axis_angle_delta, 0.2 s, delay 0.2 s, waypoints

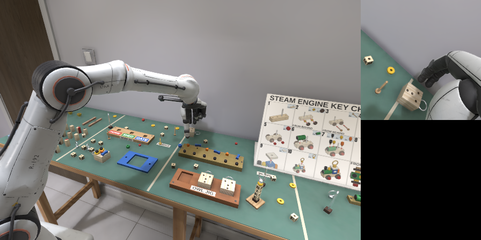R 708 -320 63, 5 -7 -100, 100 -1 5, 110, tips 21 1 177, 34 132 178, 9 132 178, -14 57 94, -30 56 85. Camera -124 -455 530, 87 19 -45, 23 -97 2

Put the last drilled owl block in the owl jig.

position: 0.3 0.5 -2.2; rotation: -0.14 -0.93 -0.34 0.4; gripper: 10.9; thumb: 0.0 0.0 0.0; index: 0.0 0.0 0.0; middle: 0.0 0.0 0.0; ring: 0.0 0.0 0.0; little: 0.0 0.0 -0.1
